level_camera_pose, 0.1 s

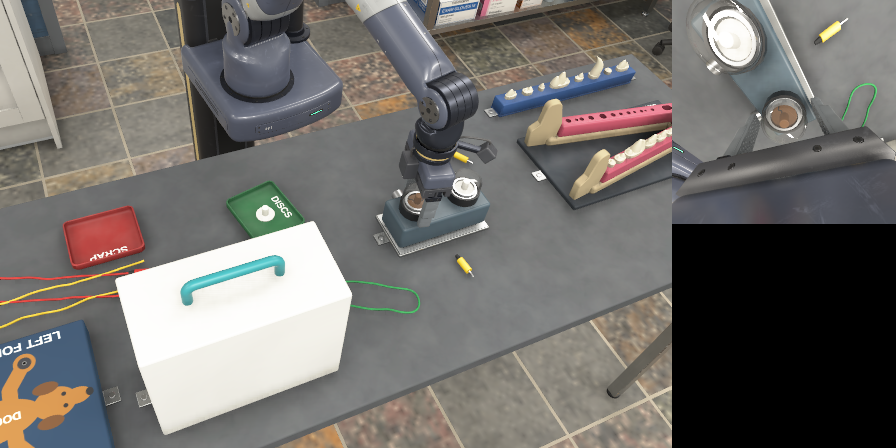R 206 814 709, -1 100 0, 19 0 -98, 76. Camera 1756, 6 78 62, 100 -8 0
R552703427499600500519500402076

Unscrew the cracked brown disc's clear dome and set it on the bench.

R551704427499600500519500402076
